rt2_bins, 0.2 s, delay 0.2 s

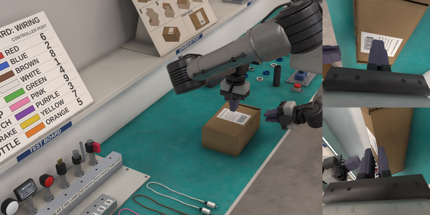R 244 -171 907, 96 2 -29, -29 -1 -96, 10. L 349 -83 964, 1 0 -100, 100 3 1, 0. Base. Camera -262 1239 1816, 50 -70 -51, -83 -56 -5

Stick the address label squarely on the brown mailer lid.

0 126 114 137 128 137 128 91 123 147 136 128 128 128 136 128 128 128
